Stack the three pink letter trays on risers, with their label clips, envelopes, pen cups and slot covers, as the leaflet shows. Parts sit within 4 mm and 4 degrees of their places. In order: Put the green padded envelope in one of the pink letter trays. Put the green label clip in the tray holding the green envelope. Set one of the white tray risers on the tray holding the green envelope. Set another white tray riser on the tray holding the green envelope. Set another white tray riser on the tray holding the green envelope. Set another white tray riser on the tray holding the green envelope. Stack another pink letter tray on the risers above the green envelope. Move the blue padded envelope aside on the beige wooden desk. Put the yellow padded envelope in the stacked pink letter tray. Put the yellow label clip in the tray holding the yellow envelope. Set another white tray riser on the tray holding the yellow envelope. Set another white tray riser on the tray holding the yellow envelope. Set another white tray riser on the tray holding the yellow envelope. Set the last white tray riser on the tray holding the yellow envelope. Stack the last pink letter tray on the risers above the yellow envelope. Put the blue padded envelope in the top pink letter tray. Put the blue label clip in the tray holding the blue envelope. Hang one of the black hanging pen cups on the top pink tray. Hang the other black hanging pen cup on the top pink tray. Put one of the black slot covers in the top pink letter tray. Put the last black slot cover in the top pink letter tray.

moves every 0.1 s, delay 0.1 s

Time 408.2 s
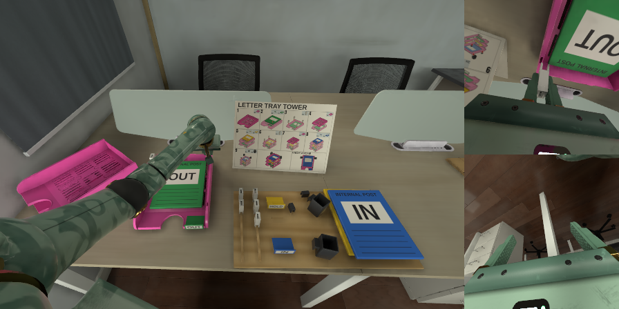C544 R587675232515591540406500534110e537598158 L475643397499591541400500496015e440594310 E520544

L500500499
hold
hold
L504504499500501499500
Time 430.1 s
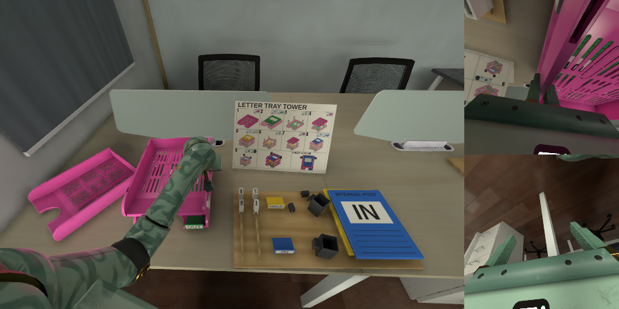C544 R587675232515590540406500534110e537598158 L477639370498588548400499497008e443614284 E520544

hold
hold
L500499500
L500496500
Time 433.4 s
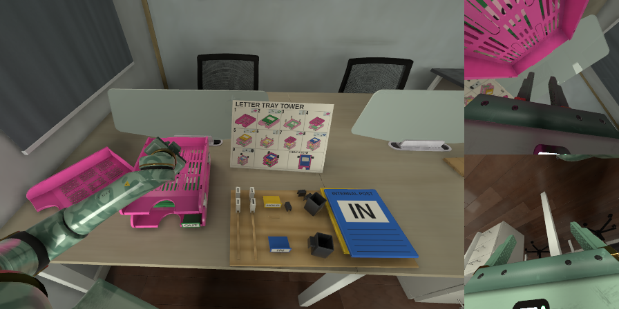C544 R587675232515591540406500534110e536598158 L447612372483547587431432524030e398600282 E520544

B499476503
B498472503
B498469503
B498466504
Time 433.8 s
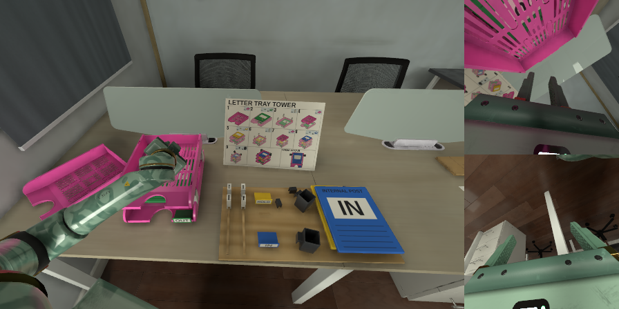C544 R587675232515591540406500534110e535598159 L447612372483547587431432524030e398600282 E520544

B499463504
B498460505
B498458505
B498455505
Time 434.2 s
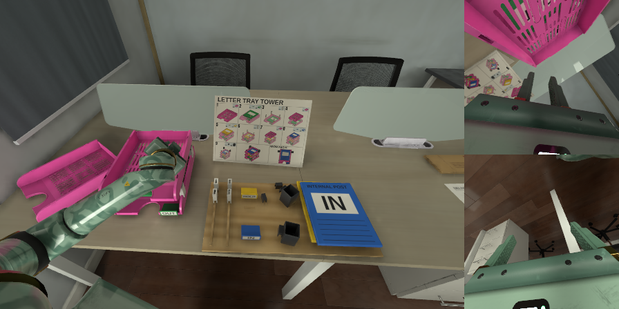C544 R587675232515591540406500534110e537598158 L447612372483547587431432524030e399600281 E520544

B498452505
B498451506
B498449506
B497446506
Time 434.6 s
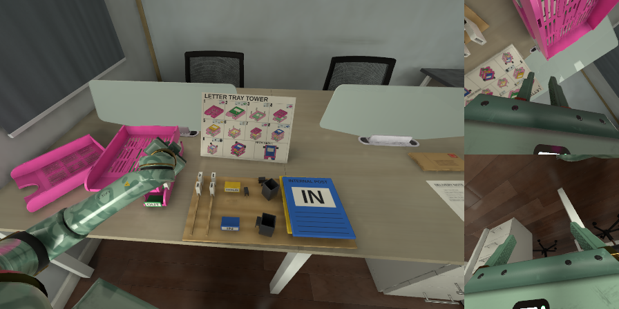C544 R587675232515591540406500534110e534598159 L447612372483547587431432524030e397600283 E520544

B497445506
B497445506
B498443506
B498443507
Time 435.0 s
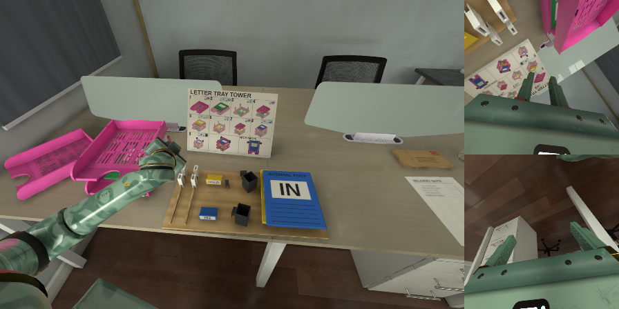C544 R587675232515590540406500534110e534598159 L447612372483547587431432524030e396600283 E520544

B497442507
B497442507
B497441506
B497442506
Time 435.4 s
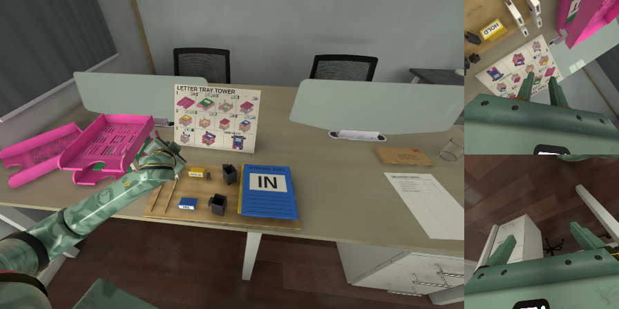C544 R587675232515590540406500534110e534598159 L447612372483547587431432524030e396600283 E520544

B498443507
B498444507
B497445506
B497446506
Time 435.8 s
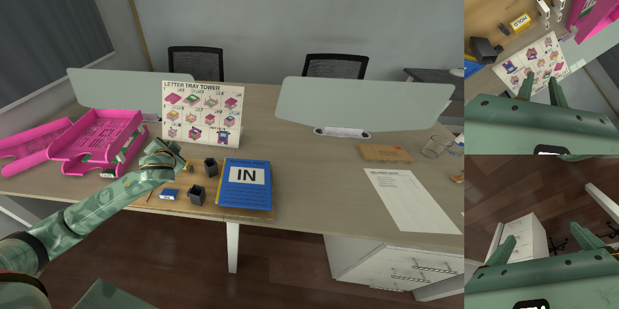C544 R587675232515591540406500534110e534598159 L447612372483547587431432524030e396600283 E520544

B498447506
B498448506
B497450506
B497453505
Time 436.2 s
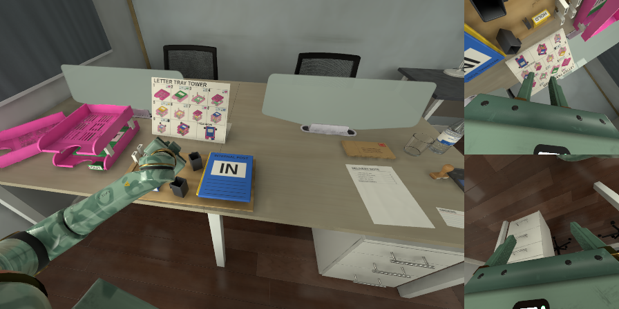C544 R587675232515591540406500534110e534598159 L447612372483547587431432524030e396600283 E520544

B498456505
B498458505
B498461505
B499464504
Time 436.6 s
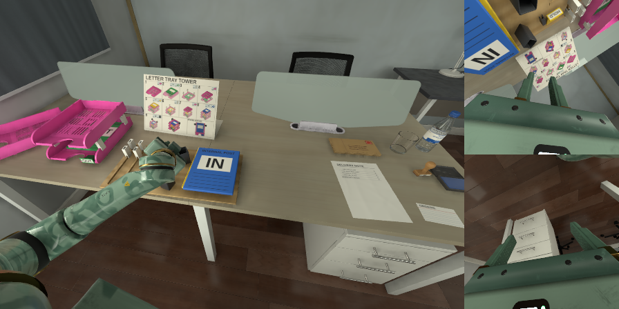C544 R587675232514591540406500534110e534598159 L447612372483547587431432524030e397600282 E520544

B499466503
B498469503
B498473503
B499477503
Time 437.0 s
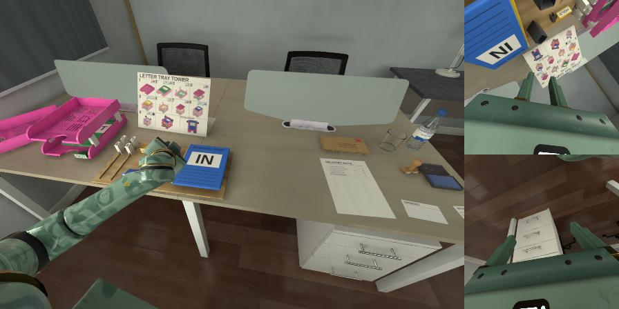C544 R587675232514591540406500534110e535598159 L447612372483547587431432524030e397600282 E520544

B499481502
B499484502
B500488502
B500492501
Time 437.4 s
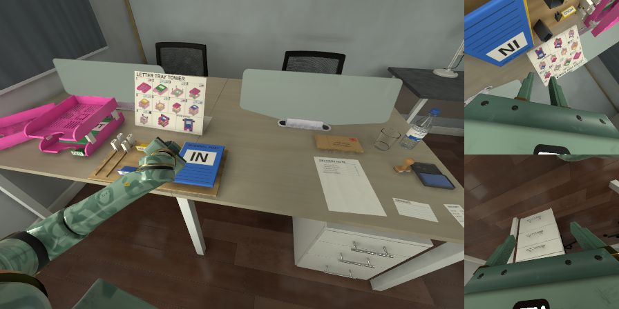C544 R587675232514591540406500534110e536598158 L447612372483547587431432524030e398600282 E520544

B500495500
hold
hold
hold
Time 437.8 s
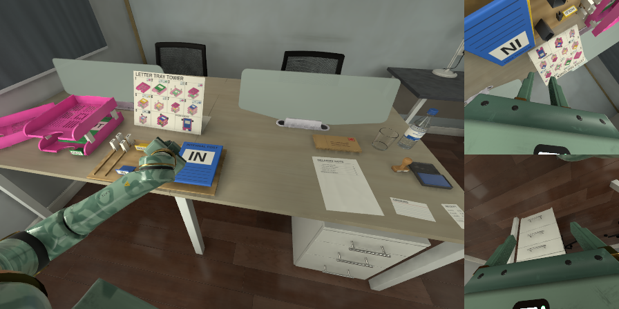C544 R587675232514591540406500534110e537598158 L447612372483547587431432524030e399600282 E520544

L513505503502502503500
L528511506505505507500
L537515507507507510500
L540518507508509512500
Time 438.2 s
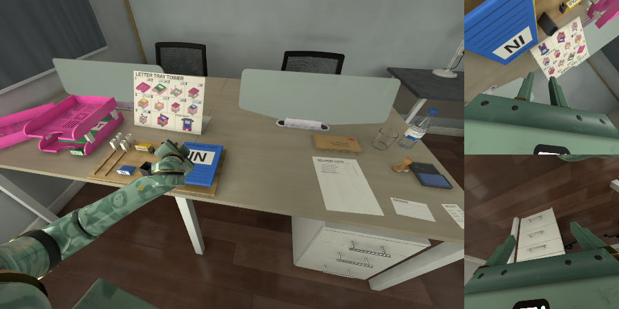C544 R587675232515591540406500534110e537598158 L455615374484542589437426524030e403602283 E520544

L537519505509509512500e518504510
L531519503509509512500
L523520500508510512500
L514520497508510512500
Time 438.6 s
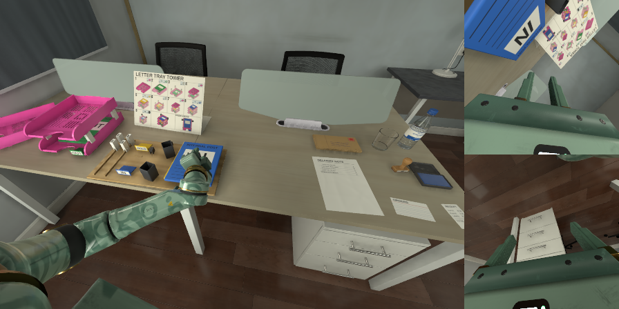C544 R587675232515591540406500534110e537598158 L471624376490527596456413520030e412605287 E520544

L503520493508509512500
L495521490508509512500
L486521486508509512500
L478521483508509512500
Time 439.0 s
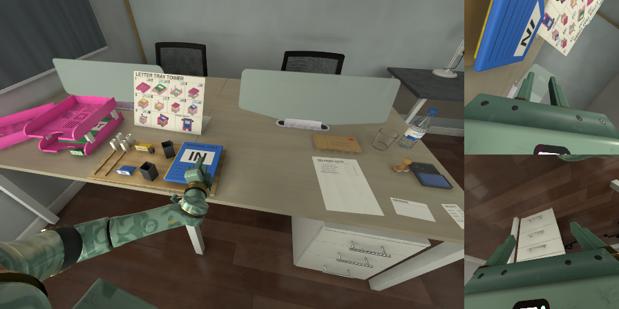C544 R587675232515591540406500534110e537598158 L471632373500514599475404513030e410605286 E520544

L470522481508509512500e472487493
L467521480508509512500
L469517482506507510500
L475512486505505507500
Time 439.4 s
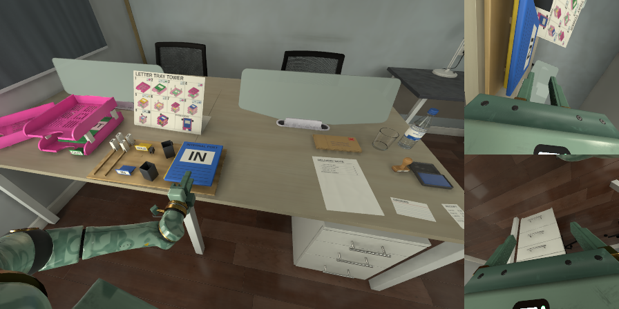C544 R587674232515591540406500534110e537598158 L459641364512503599495400503030e399599283 E520544

L486507492503503504500
hold
hold
hold
hold
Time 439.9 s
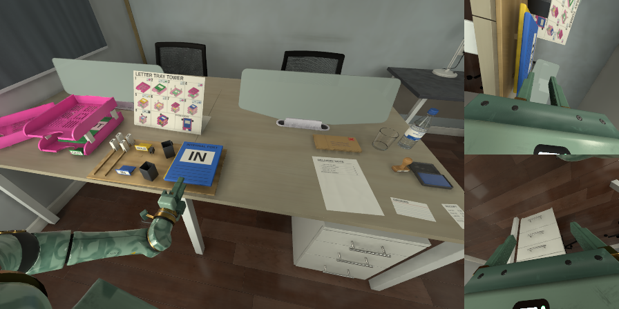C544 R587674232515591540406500534110e537598158 L453644361516500599500400500030e394597280 E520544

L501499508495500501500
L502499517489500502500
L503498522486500503500
L503498524484500503500
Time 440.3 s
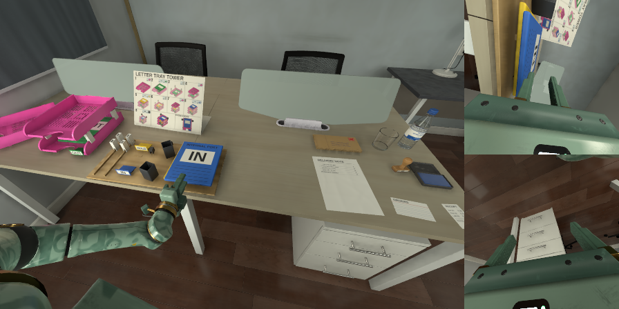C544 R587674232515590540406500534110e537598158 L454644366515511598501401511030e394595283 E520544

L503498524483500503500
L503498524483499503500
L503498523484499503500
L503499520485500502500
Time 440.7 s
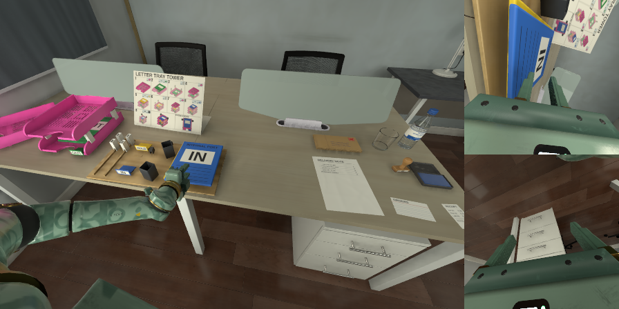C544 R587674232515590540406500534110e537598158 L456643377514536592505407535030e393589290 E520544

L502506512490500501500
L500513505496500501500
L499514501
L500511499
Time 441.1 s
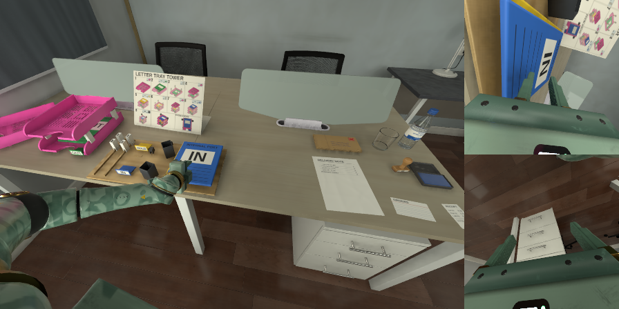C544 R587674232515591540406500534110e537598158 L456647382513547587507412546030e396587295 E520544

L500507496e501500500
L498503493
L498502491499500500500
L498500491
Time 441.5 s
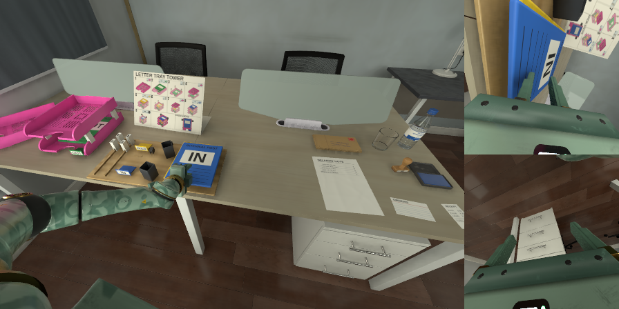C544 R587675232515590540406500534110e537598158 L456649380513546588507411546030e396588295 E520544

L499496492
L499491492
L499485489
L498483486
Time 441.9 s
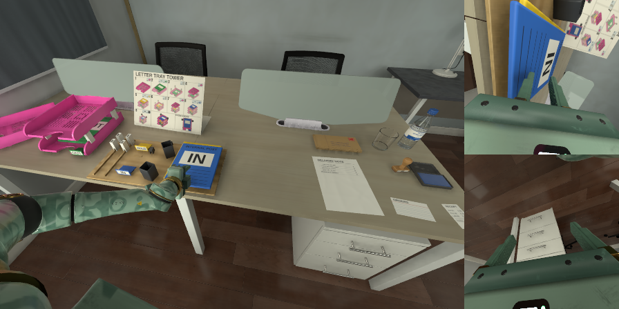C544 R587675232515591540406500534110e537598158 L455647376513547587507412547030e394587294 E520544

L498489490
L500497496
hold
hold
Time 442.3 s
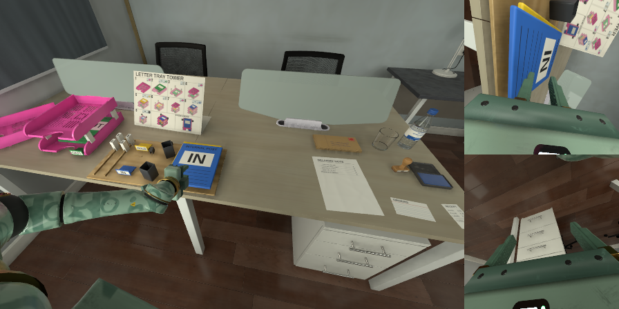C544 R587675232515590540406500534110e537598158 L455643373513547587507412547030e390584292 E520544

hold
L499495494506500499500
L498492488512500498500
L497494484516501497500
L498497482518501497500
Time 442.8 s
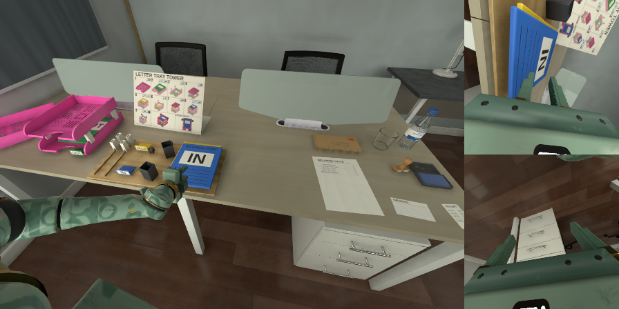C544 R587675232515591540406500534110e537598158 L455642371513542590506409541030e389585290 E520544

L498501482519500497500
L497505482518500497500
L497507483516500497500
L498507485513500498500e509514491
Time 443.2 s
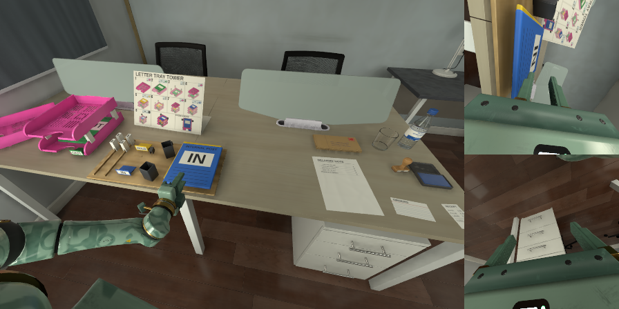C544 R587675232515591540406500534110e537598158 L453641363515513598502401512030e391593282 E520544

L499504491508500499500
hold
hold
hold
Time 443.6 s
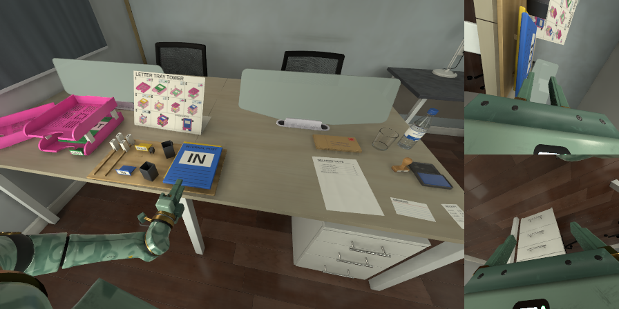C544 R587675232515591540406500534110e537598158 L453643359515499599500400499030e393597279 E520544

hold
L501515505
L501528510
L502529512499500500500
L502523513
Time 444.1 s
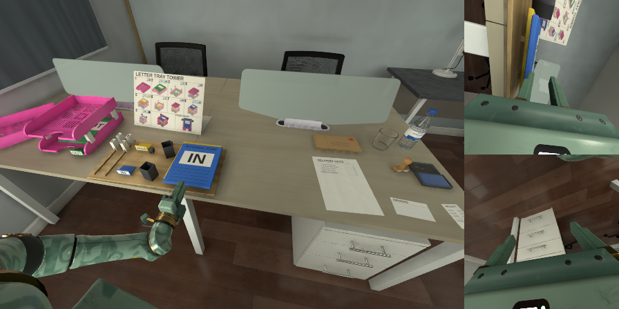C544 R587675232515590540406500534110e537598158 L453648360515500599500400500030e397600280 E520544

L502513516
L502504517
L501500510
L500499503
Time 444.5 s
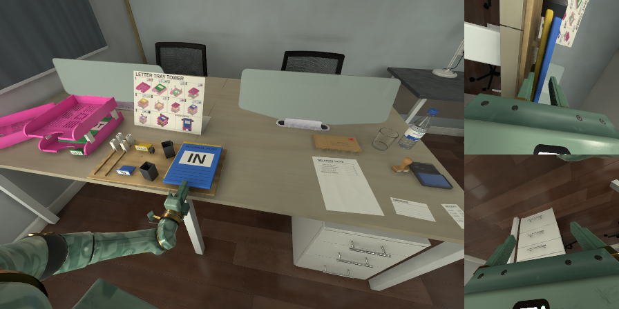C544 R587675232515591540406500534110e537598158 L454656367516500599500400500030e404603283 E520544

hold
hold
hold
L500500500500500500479
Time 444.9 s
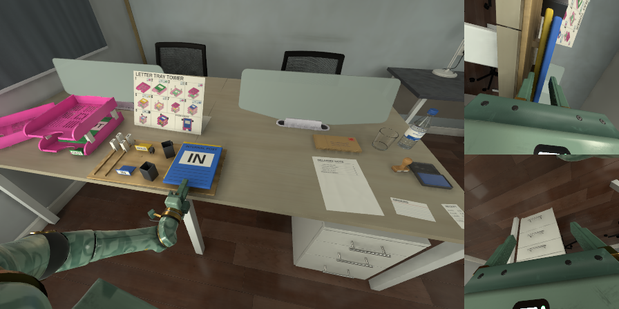C544 R587675232515591540406500534110e537598158 L454656368516500599500400500030e404603283 E520544

hold
hold
hold
L500498499
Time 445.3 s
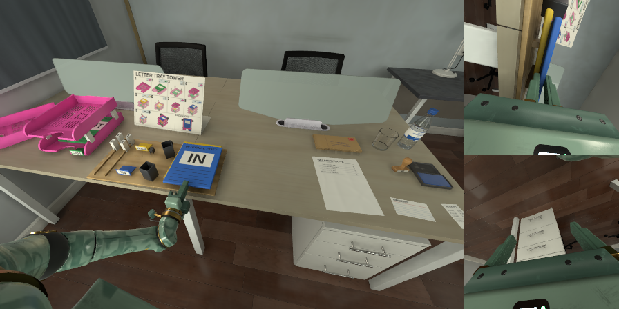C544 R587675232515590540406500534110e537598158 L454656368516500599500400500010e404603283 E520544

L502486496500500500497
L506475493
L520477488501501499500
L535485483e507506498
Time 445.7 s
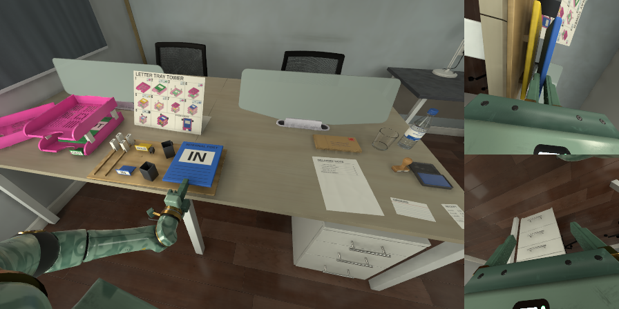C544 R587675232515590540406500534110e537598158 L456649366515501599500400501010e401601282 E520544

L544494479e519514498
L547499479502501500500
L546501479
L546502479
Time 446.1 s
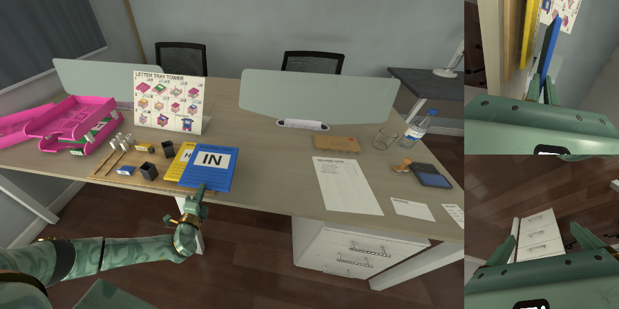C544 R587675232515591540406500534110e537598158 L475647357517499599500400499010e407606281 E520544

L546502479501501500500
L546503479
L544508480501501499500e538513494
L542514482501501499500e541511494
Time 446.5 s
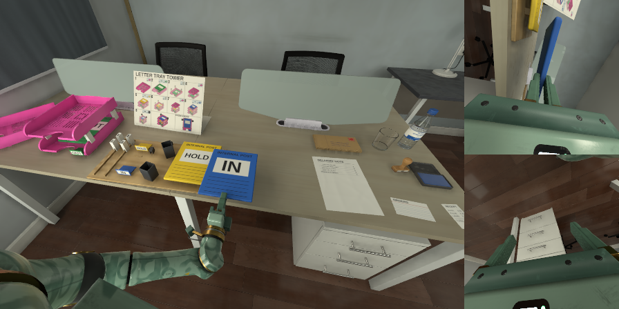C544 R587675232515591540406500534110e537598158 L493648349517499599500400499010e421614277 E520544

L534517486e538509493
L524517489501500500500e531506494
L512511494
hold
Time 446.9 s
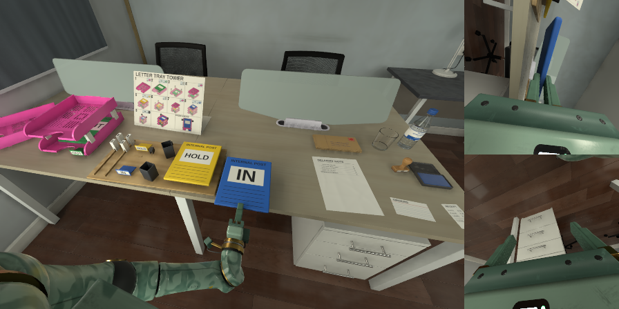C544 R587675232515591540406500534110e537598158 L509655342517497598499400497010e438618274 E520544

hold
hold
hold
L500511500
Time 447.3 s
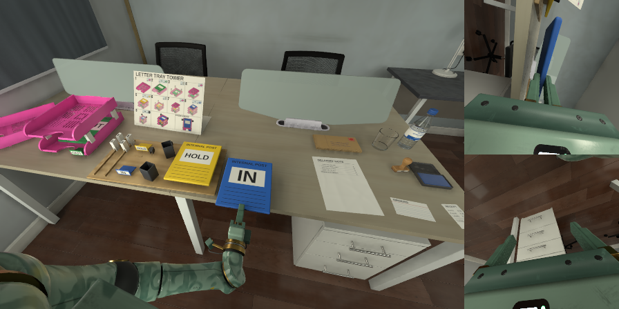C544 R587675232515591540406500534110e537598158 L509656342518498598499400498010e439618274 E520544

L500522500500500501500
L500522500
L499517500
L499509500
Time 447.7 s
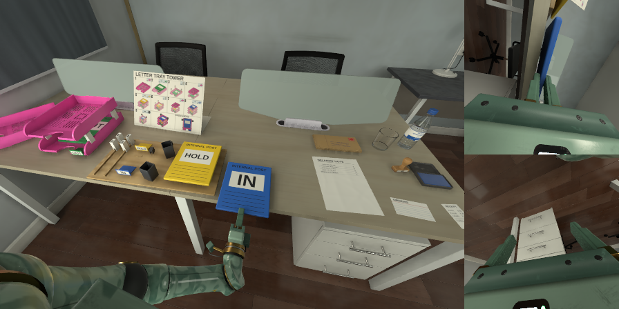C544 R587675232515591540406500534110e537598158 L509664342518498598500400498010e444618273 E520544

L500502500
hold
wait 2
L500501500499500500540
L500501500499500500540
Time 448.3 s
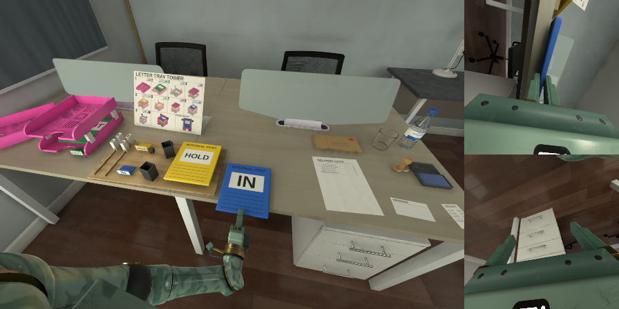C544 R587675232515590540406500534110e537598158 L509665342518497598500400497010e446618273 E520544

L500501500499500500540
L500500500500500500540
hold
hold
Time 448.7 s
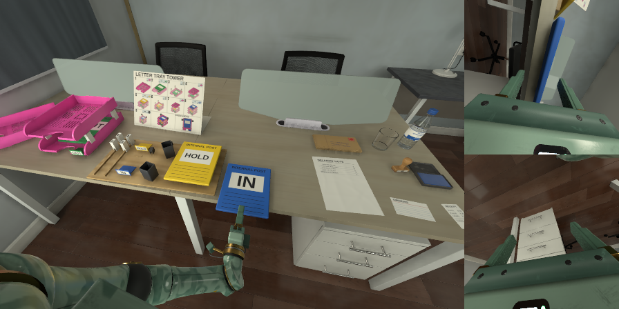C544 R587675232515590540406500534110e537598158 L509665342518498598500400498083e446618273 E520544

hold
hold
L498499492
L496498478
L494490473
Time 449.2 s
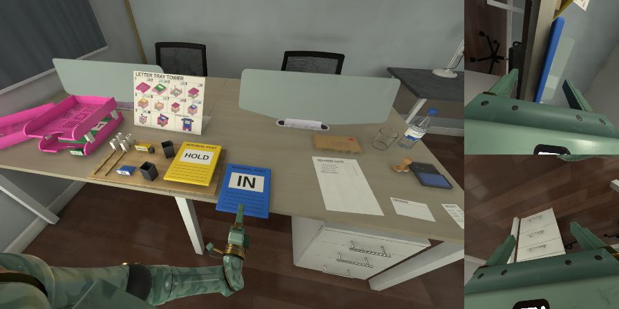C544 R587675232515591540406500534110e537598158 L509665342518498598500400498090e446619272 E520544

L493476478
L490464489
L488457500500500500500
L481459511499500500500e463490512
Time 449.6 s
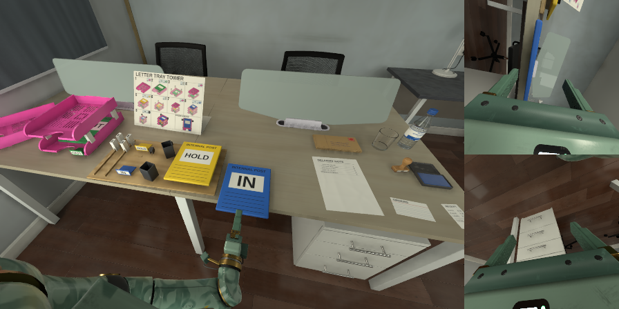C544 R587675232515590540406500534110e537598158 L506656332518498598500400498090e434619268 E520544

L471469519498500501500
L463479525498500501500
L459487527497500500500
L458492527497500500500
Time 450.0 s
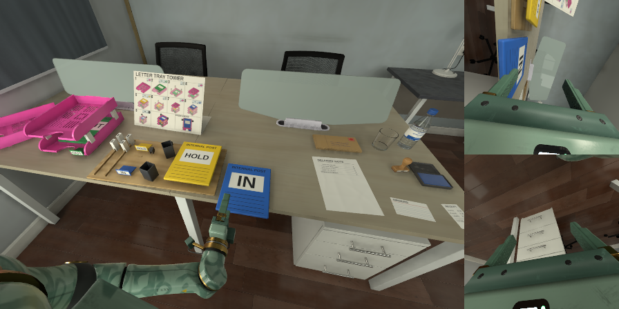C544 R587675232515590540406500534110e537598158 L496644338518502598501400502090e417614273 E520544

L459495526497500501500e467478514
L458496527496500501500e469476514
L458496528496499501500e471475512
L458497527497499501500
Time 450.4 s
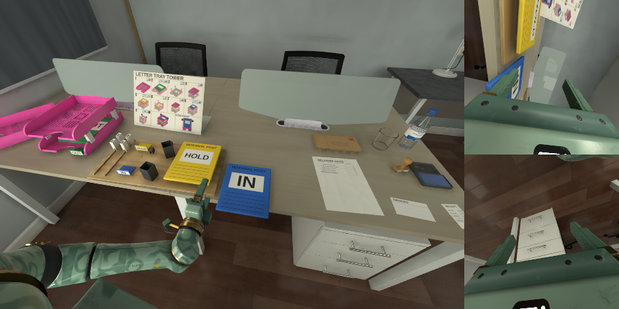C544 R587675232515590540406500534110e537598158 L477640350518507598502400507090e402604279 E520544

L458497527497500500500
L461497524496500500500
L468497520496500501500
L479498513
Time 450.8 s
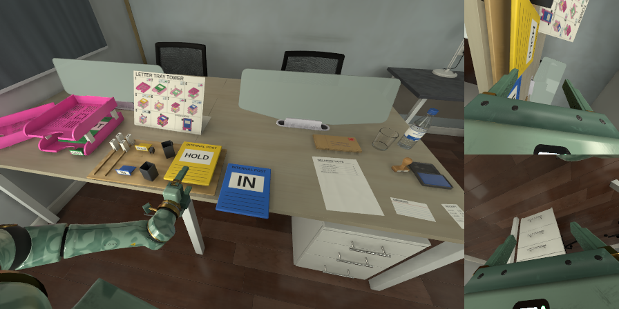C544 R587675232515590540406500534110e537598158 L457639363518513598502401513090e391593282 E520544

L490499506
hold
hold
L501500499
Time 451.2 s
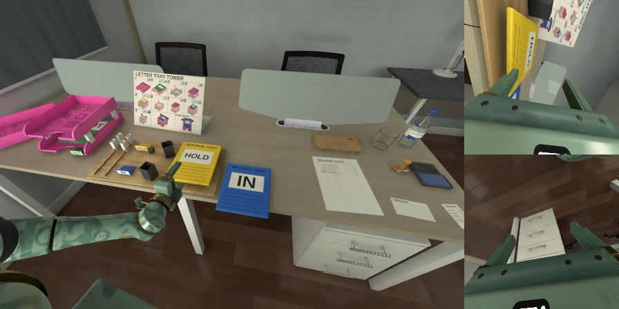C544 R587675232515591540406500534110e537598158 L451639367518515597503401515090e388589283 E520544

hold
hold
hold
L500510504500499500500
L500521508
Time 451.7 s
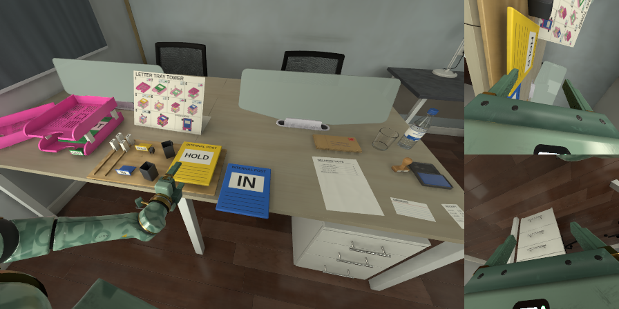C544 R587675232515590540406500534110e537598158 L451639367518515597503401515090e388589283 E520544

L500525510e515513505
L500523511500499500500e515511506
L500515512
L502505514
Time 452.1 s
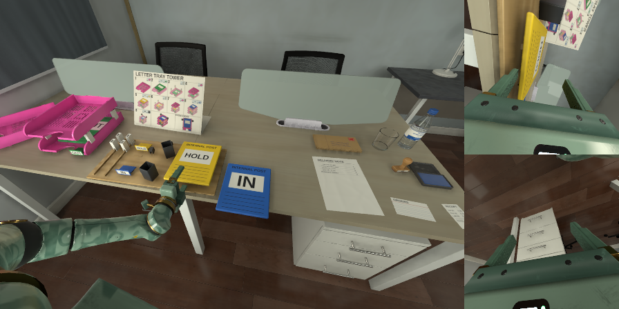C544 R587675232515591540406500534110e537598158 L452649371516515598502401514090e395595285 E520544

L502501514
L502500513
L501499508
hold
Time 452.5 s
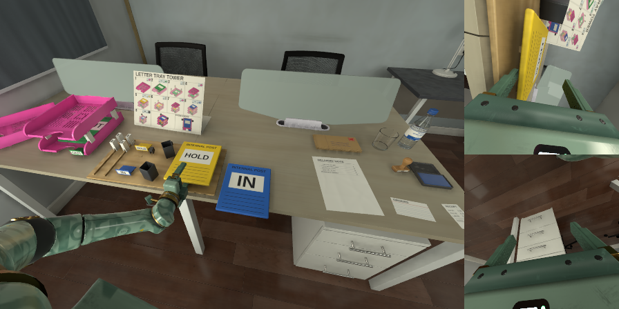C544 R587675232515591540406500534110e537598158 L453650377516515598502401514090e398596287 E520544

hold
hold
L500500500
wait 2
L500500500500500500460
L500500500500500500460
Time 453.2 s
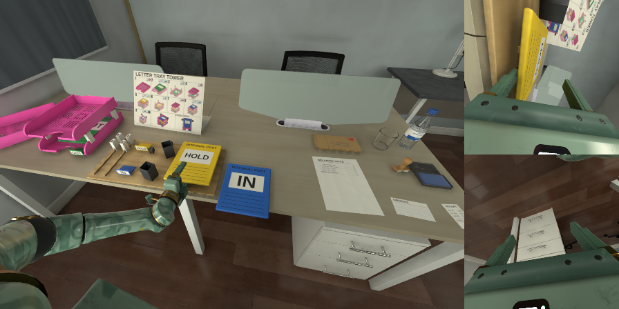C544 R587675232515591540406500534110e537598158 L452650378516515598502401515090e399596288 E520544

L500499500500500500460
L500499500500500500460
L500499499500500500460
hold
